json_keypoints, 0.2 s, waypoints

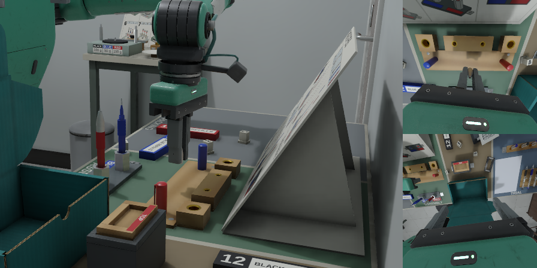R 442 -409 1140, 0 0 -100, 0 -100 0, 110. L 517 -119 886, 0 -1 -100, -20 -98 1, 12. Camera 737 -879 1156, -22 93 -28, 97 25 4
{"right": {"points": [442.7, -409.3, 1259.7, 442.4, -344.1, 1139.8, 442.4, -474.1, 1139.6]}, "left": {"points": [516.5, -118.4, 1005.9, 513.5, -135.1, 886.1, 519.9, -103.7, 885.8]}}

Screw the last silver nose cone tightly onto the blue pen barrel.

{"right": {"points": [442.2, -409.1, 1259.9, 442.0, -344.0, 1139.9, 442.1, -474.0, 1139.8]}, "left": {"points": [498.9, -111.0, 1056.1, 499.5, -121.7, 936.2, 499.0, -101.7, 936.1]}}
